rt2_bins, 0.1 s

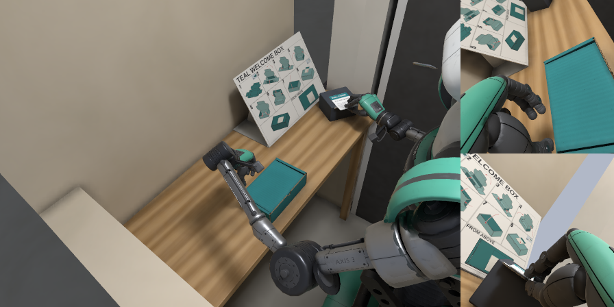R 383 -472 82, 77 -36 -53, 49 -21 85, 0, tips 15 39 124, 24 52 126, 7 52 125, -10 40 61, -21 40 55. L 524 53 126, 0 0 -100, -15 99 0, 33, tips 15 -23 124, 24 -70 125, 7 -71 125, -10 -40 66, -21 -40 60. Base. Camera 108 590 910, 47 -54 -70, -82 -55 -13

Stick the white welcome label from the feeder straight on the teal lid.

0 128 128 128 128 128 128 254 128 128 128 128 128 128 128 128 128 128 128 128 128 128 127 128 128 128 128 128 128 168 128 128 128 128 128 128 128 128 128 128 128 128 128 128 128 128 128 128
